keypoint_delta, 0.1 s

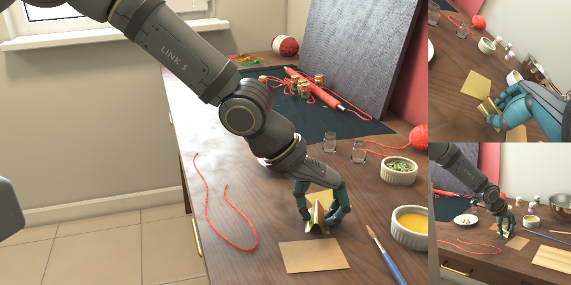R 139 373 465, 1 100 0, 99 0 -16, 20, tips 14 23 105, 18 55 105, 4 55 105. Camera 1135, -3 45 89, 100 6 0

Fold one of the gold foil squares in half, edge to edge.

R500503500496501500504500499t500495500i500505500m500505500
